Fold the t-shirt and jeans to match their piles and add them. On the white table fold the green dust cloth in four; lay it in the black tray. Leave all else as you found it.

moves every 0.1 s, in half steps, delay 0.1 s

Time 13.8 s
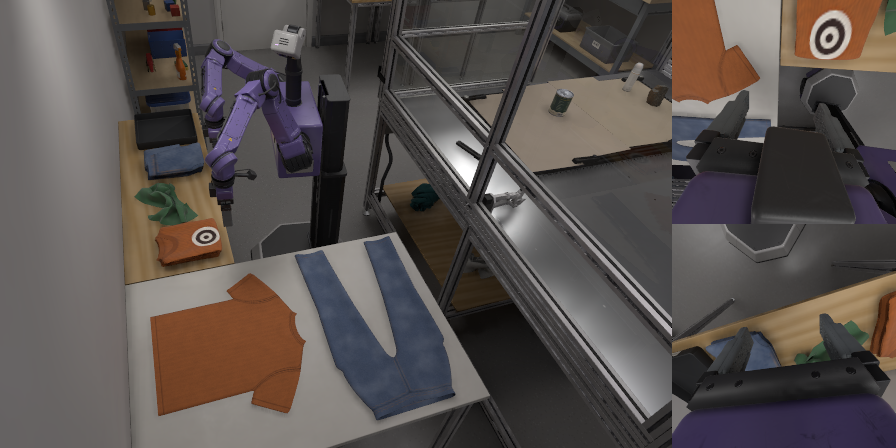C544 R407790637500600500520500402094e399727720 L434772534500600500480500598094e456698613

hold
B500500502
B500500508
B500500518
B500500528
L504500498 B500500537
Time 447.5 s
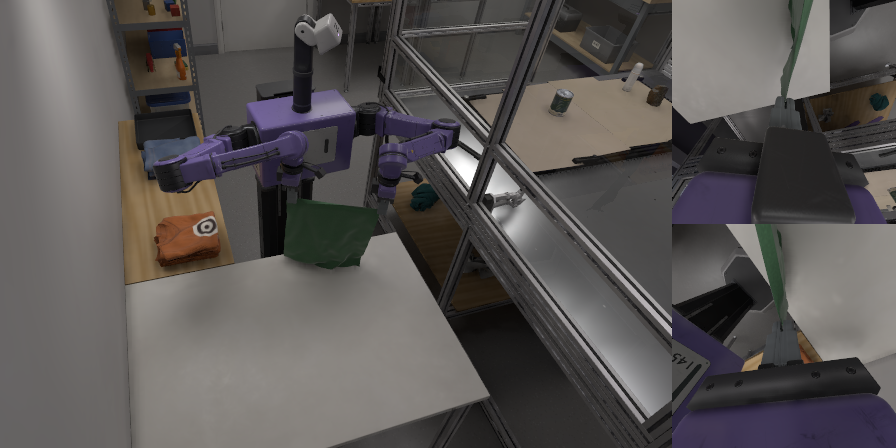C544 R487754533500600504490504401002e407713510 L557754526500600504510496599002e609718587

R493530458497500500500 L496530458e487526473
R493532455 L496532455496500499500e487532473
R494534454497500500500 L496534455e484532471
R494536454496500502500 L497536453496500499500e484530474
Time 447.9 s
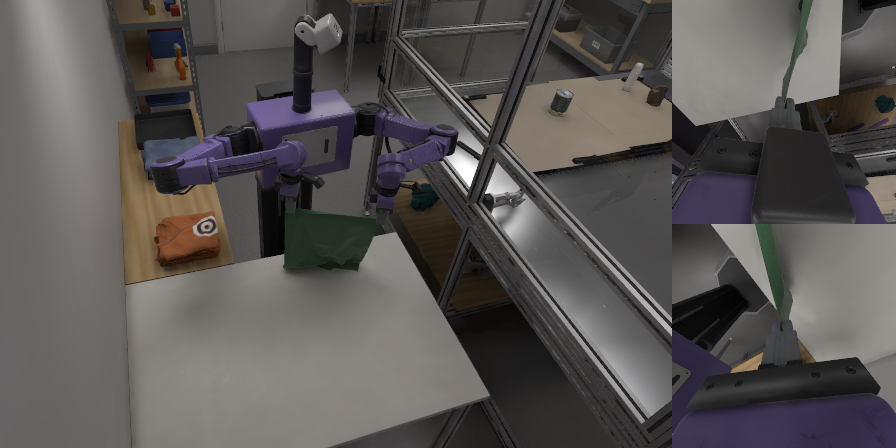C544 R486759525500600502491502400002e403715510 L556759518500600502510498599002e606723581

R493536455 L498536454e485530477
R494536456497500500500 L497536456
R494538456 L497536456
R494540456 L497538456
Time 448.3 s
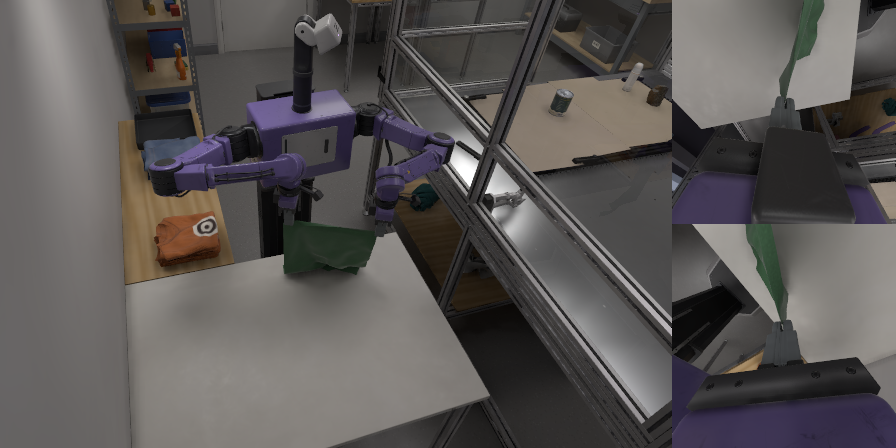C544 R485765518500600500491500400002e402718511 L556765510500600501510500599002e603728577

R493542455 L497542456
R493542455 L497542456
R494542456 L497544456
R494542456 L496542455e472532474
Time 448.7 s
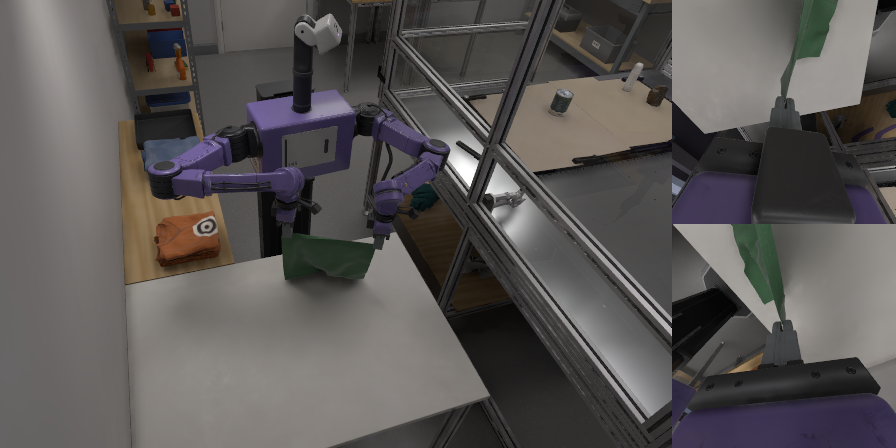C544 R485771511500600500491500400002e401720511 L555771504500600501510499599002e600731573

R493542455 L497542453e470534476
R492544453 L497542453
R494544451 L497544453
R492546453 L497544453
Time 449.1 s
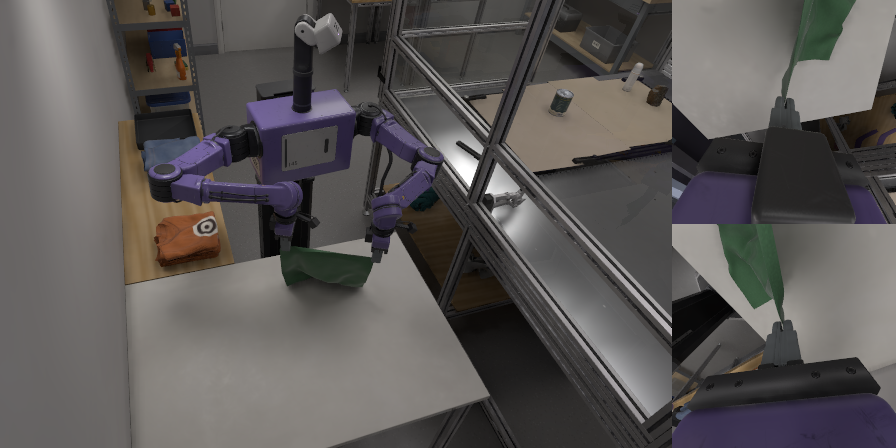C544 R484779503500600500491500400002e400723511 L554779495500600501510499599002e593736568

R494544454 L497546453
R492544453 L498544452
R494546451e505522496 L496546450e453526473
R494546451 L496544450
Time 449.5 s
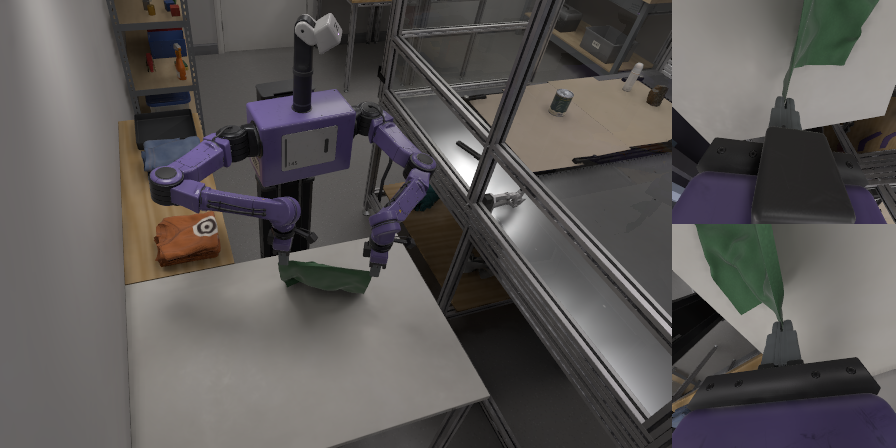C544 R483787495500600500491500400002e401726510 L553787488500600501510499599002e586740563

R495540459 L498538459
R496524475 L499524474
hold
R498502499
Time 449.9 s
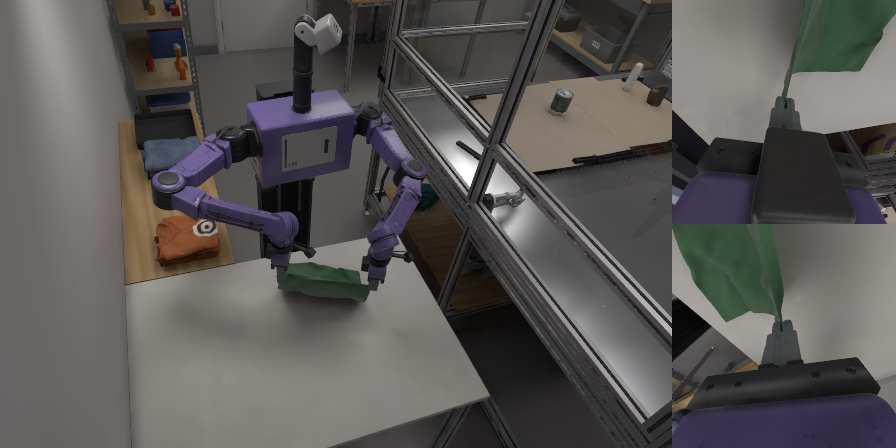C544 R482793489500600500491500400002e401728509 L553792481500600501510499599002e580742560

hold
hold
hold
hold
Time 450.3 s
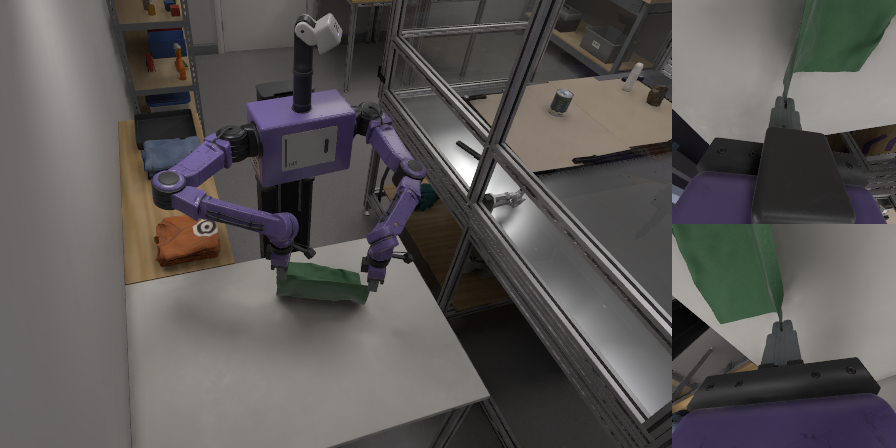C544 R482793489500600500491500400002e401728509 L553792481500600500510500599002e580742560

hold
hold
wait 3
R501488513 L503484512
R501474526 L505468524
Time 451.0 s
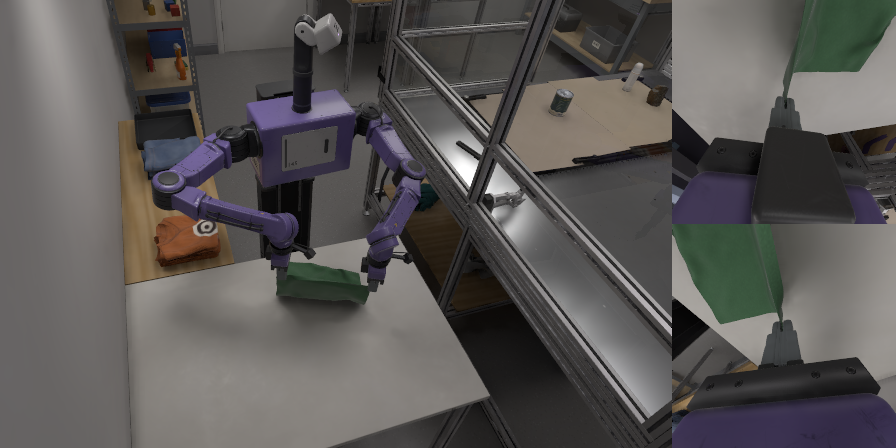C544 R482793489500600500491500400002e401728509 L553792481500600500510500599002e580742560

R503462537 L507454535
R502458541 L506448539
R502456541 L507448542e540478524
R502454541 L507446542e535482520
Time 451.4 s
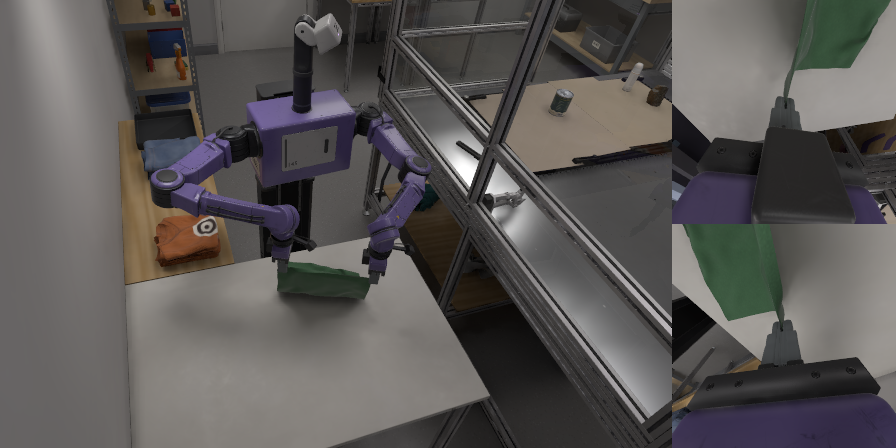C544 R483787494500600500491500400002e400725510 L553785486500600500510500599002e587738564

R502452541 L507446545
R503452544 L506444546
R504446545502500501500 L508440547503498500500
R504442545504498501500 L508438550
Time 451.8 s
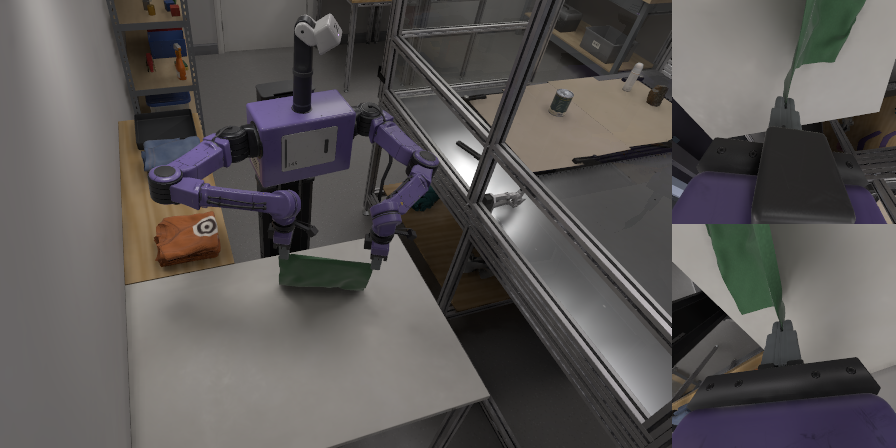C544 R483780500500600500491500400002e400723511 L554778493500600500510500599002e592736567

R506438546504496501500 L510434551506496499500
R506434546504496501500 L510432554506496499500e529452528
R505432548504496501500 L511430557506494499500e528452530
R504432550506496502500 L508432560506494499500e527454532
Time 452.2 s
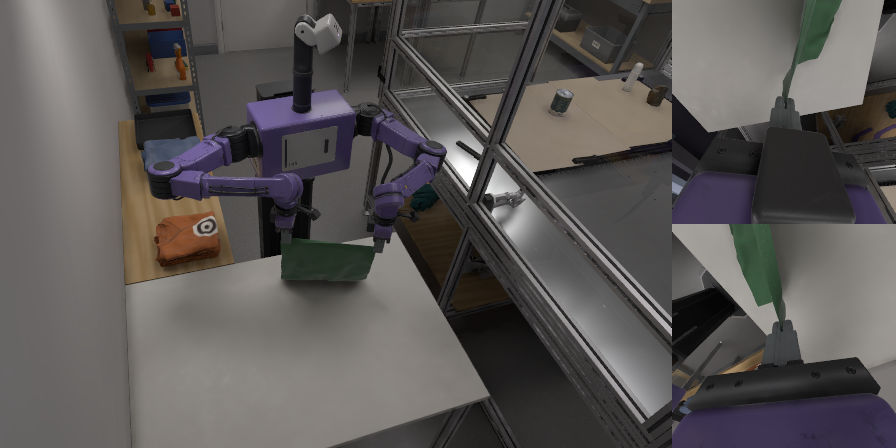C544 R484770508501600501492501400002e400719511 L555767501500600501508499600002e597728571

R502436548506494502500 L507436562506494499500
R500442547507494500500 L505442565507494500500
R499448546509490501500 L504446570510492500500
R499450546512488501500 L503450574513488499500
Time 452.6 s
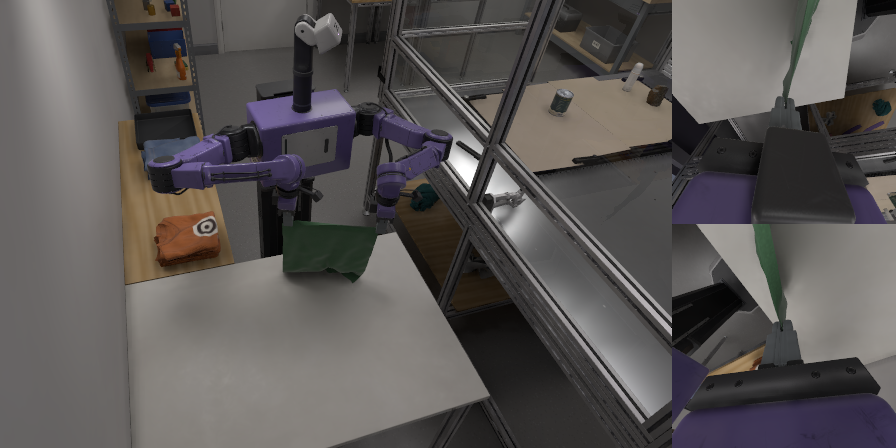C544 R485758517500600505495505400002e402714511 L556755512500600504505496600002e602718578

R497454545513484502500 L501452580514484501500
R497456545514482501500e508492499 L502456586514482501500e520456547
R494460545514482501500 L499458590514482501500
R494464545514482501500 L495464593514482501500
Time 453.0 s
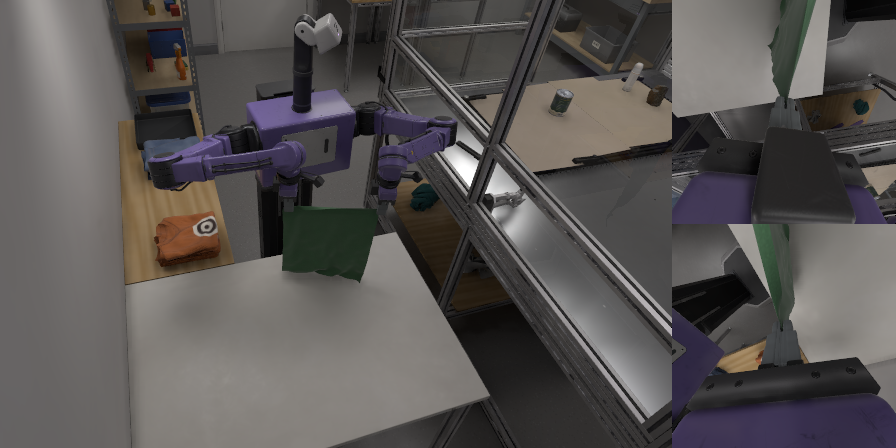C544 R485750524499599511504511401002e403712511 L556747526499599511496489599002e606711586

R493472544514482501500 L492472593516482499500
R490482545515482503500 L486480594517482500500
R488490543516480505500 L482488596516480502500e517478552
R487496542516480505500 L477494600518480503500e518488550
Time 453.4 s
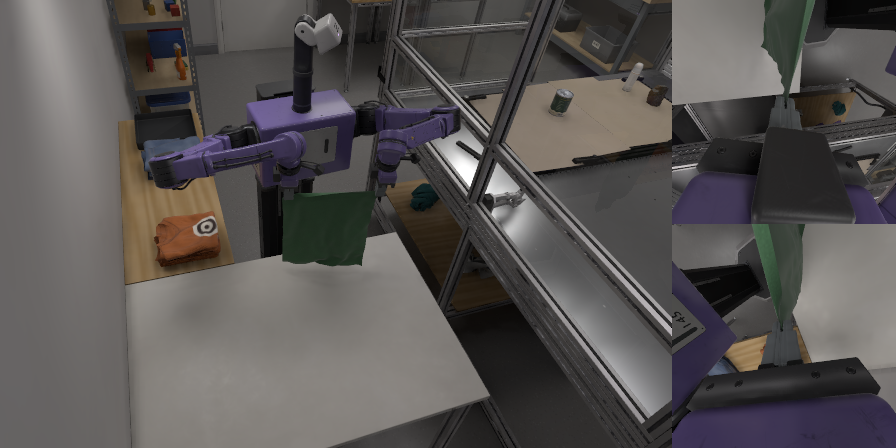C544 R484746531498598518513518403002e404711511 L554743539497598518487482598002e608706593

R487500542518478506500 L474500604519478504500e520494551
R487502545518478506500 L470502609521478505500e516496549
R486504544518476506500 L470504607521478505500
R487504542518478506500 L469504601518478506500
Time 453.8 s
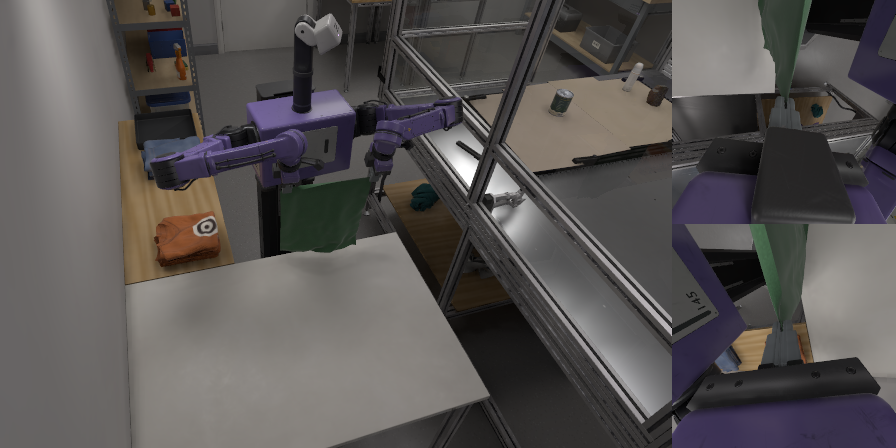C544 R481745539492596528525529408002e405712510 L549743558492596528475471592002e612704604

R487504535518478506500 L474504587518478506500
R490504527518478506500 L478504571518478506500
R494504518 L487502542515484503500
L495502521
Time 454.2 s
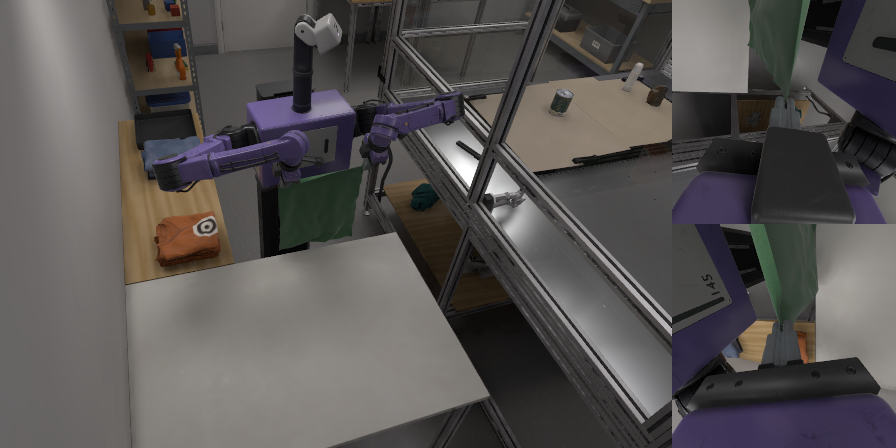C544 R480746544486593535534538414002e407712510 L545743571486593534466463586002e613704609

hold
hold
R498500499500498500500
hold
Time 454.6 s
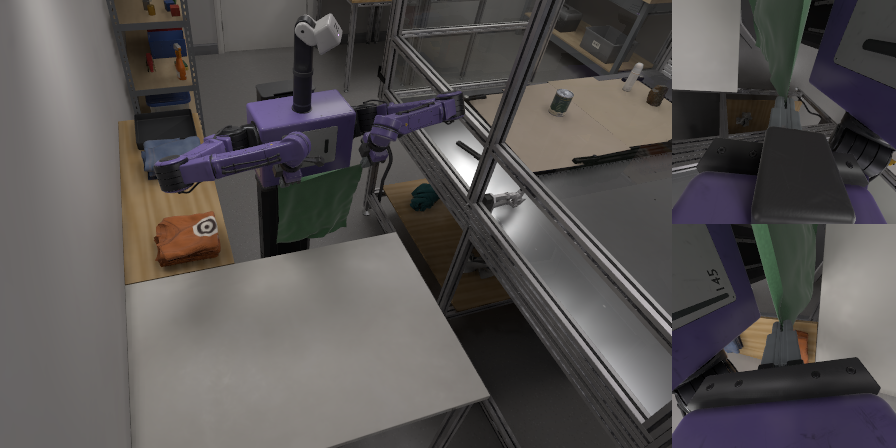C544 R479746545484592537537540416002e408712509 L544744573483591537463459583002e614704610

hold
hold
hold
hold
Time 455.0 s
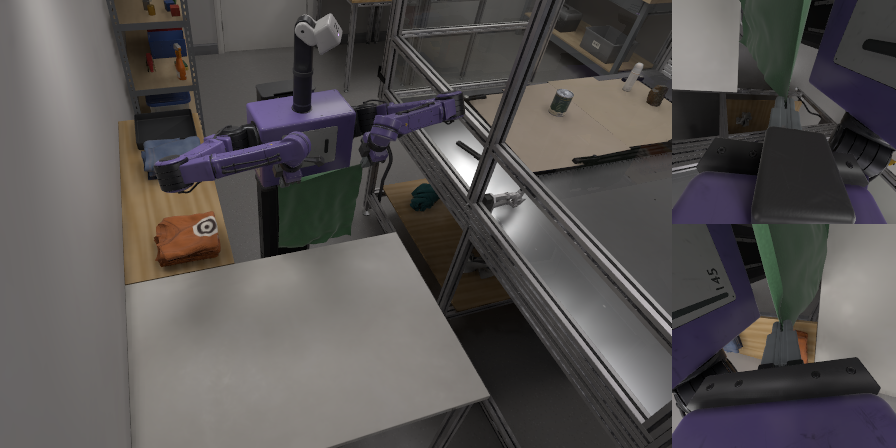C544 R479746545484592537537540416002e408712509 L544744573483591537463459583002e614704611

hold
hold
hold
hold
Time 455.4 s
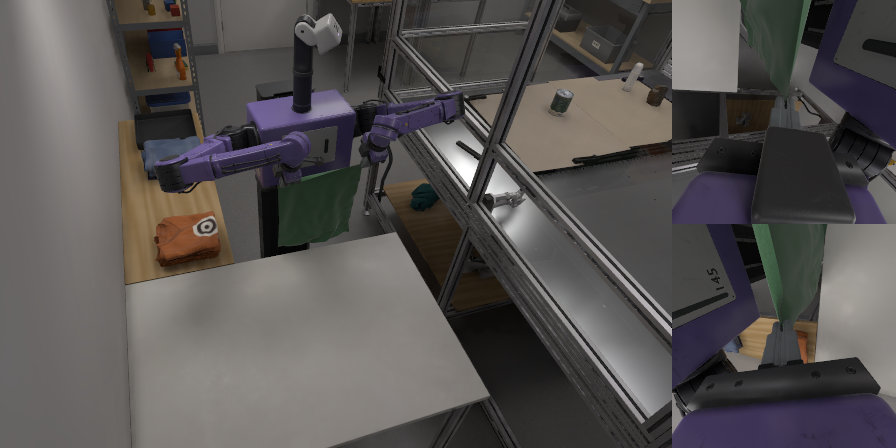C544 R479746545484592537538540416002e408712509 L544744573483591537463459583002e614704611

hold
hold
hold
hold
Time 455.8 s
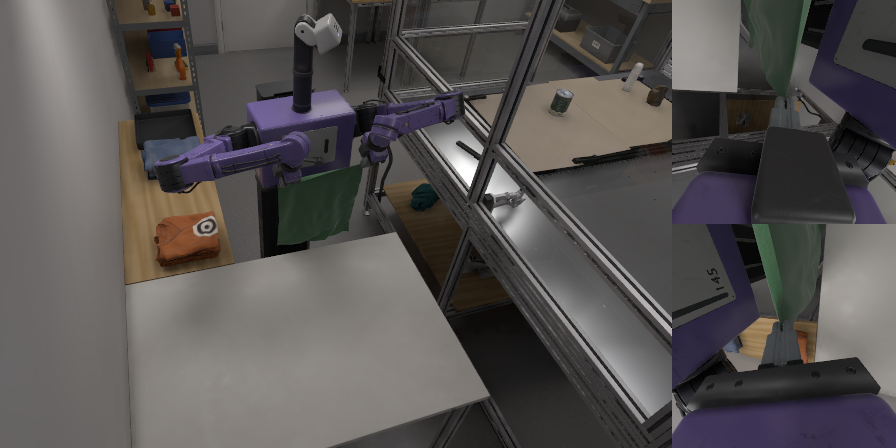C544 R479746545484592537538540416002e408712509 L544744573483591537463459583002e614704611

hold
hold
hold
hold
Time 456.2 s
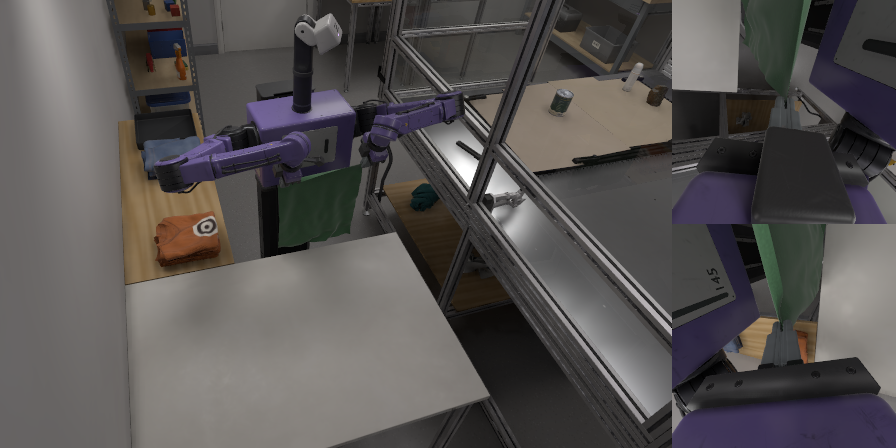C544 R479746545484592537538540416002e408712509 L544744573483591537463459583002e614704611

hold
hold
hold
hold
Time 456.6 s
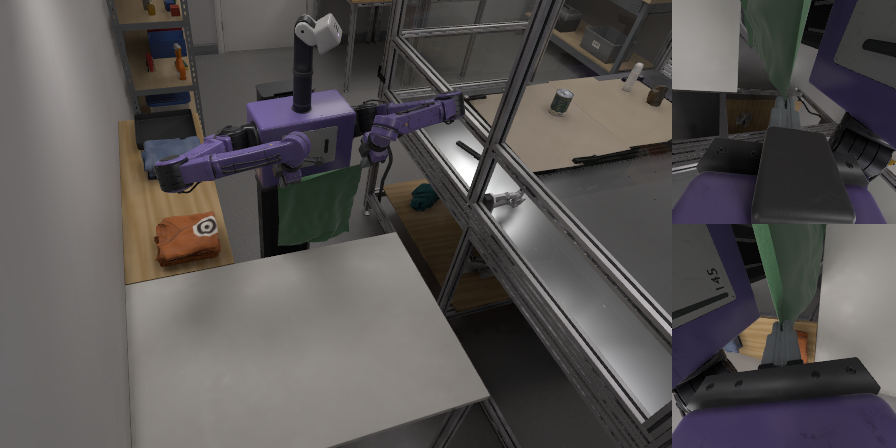C544 R479746545484592537538540416002e408712509 L544744573483591537463459583002e614704611

hold
hold
hold
hold
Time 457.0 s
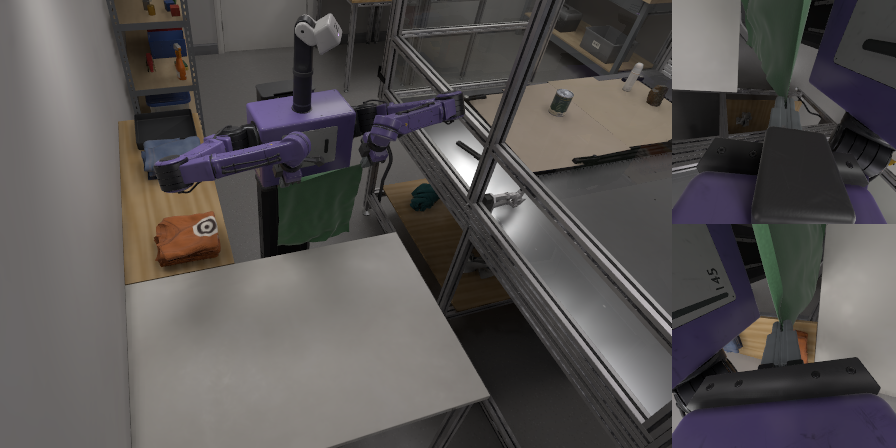C544 R479746545484592537538540416002e408712509 L544744573483591537463459583002e614704611

hold
hold
hold
hold
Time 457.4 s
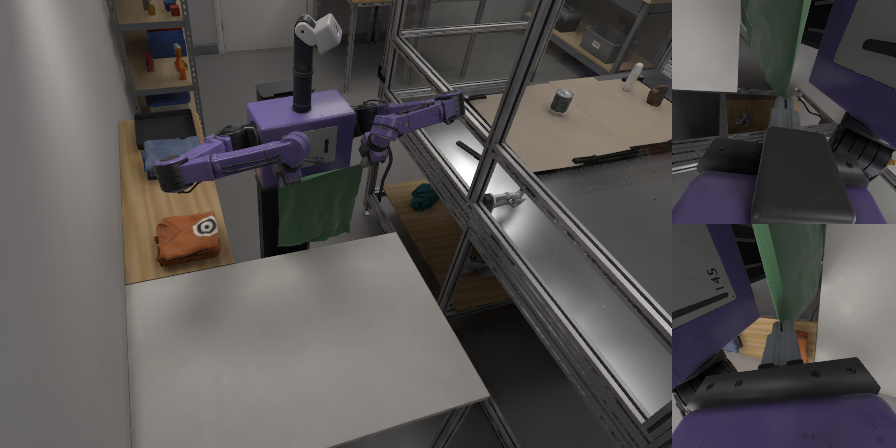C544 R479746545484592537538540416002e408712509 L544744573483591537463459583002e614704611

hold
hold
hold
hold
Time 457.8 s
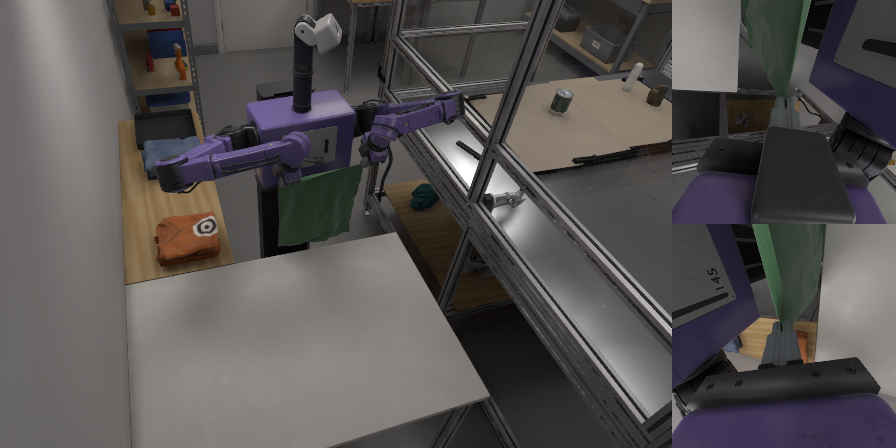C544 R479746545484592537538540416002e408712509 L544744573483591537463459583002e614704611

hold
R497502508502500501500 L497502508
R493504513503500502500 L494502515502500501500
R492506519 L493506520503500502500
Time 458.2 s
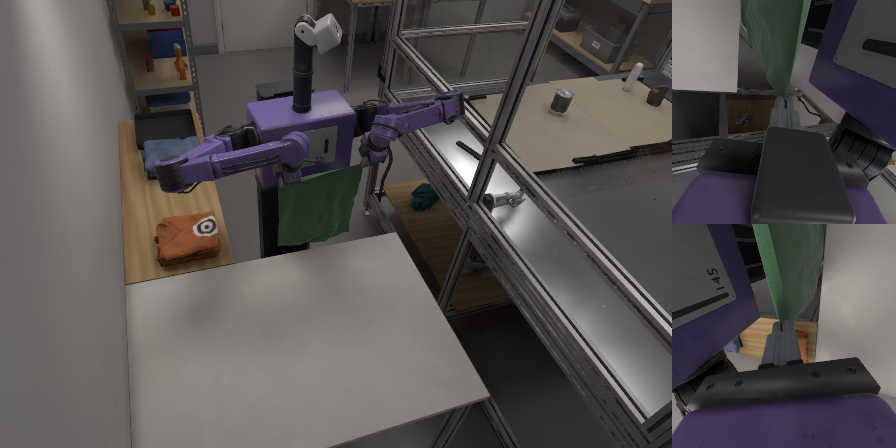C544 R479747546483591537537541417002e408713509 L544744574483591537463459583002e614704611

R492508519504500501500 L494508523506500502500
R493510517504500501500 L495510521
R494512515506500502500 L495512516504500501500
R495514511 L496514512504500501500
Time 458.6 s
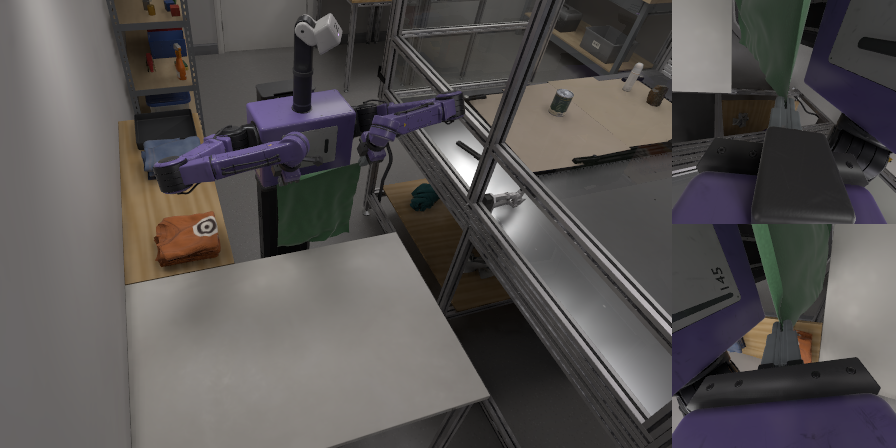C544 R478748549483590539537543418002e407714509 L543745577482590539463457582002e614705612

R497516508505500504500 L499518509504500501500
R498522503 L499522504
R499528502 L500526503502500501500e506520495
R500534500 L502534501
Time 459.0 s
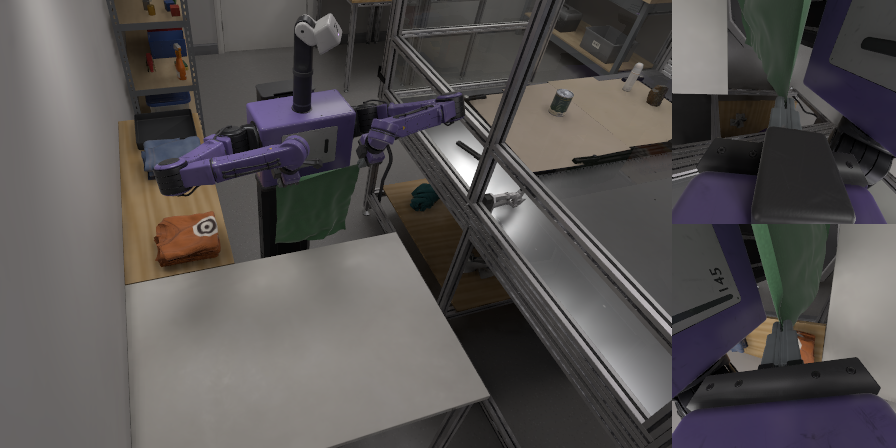C544 R477751550482589541536545418002e407715509 L542748578482589541463455581002e615706612

R500540500 L502540501
R500544500 L502544501
R498544499 L500544500
R500540497 L500540500
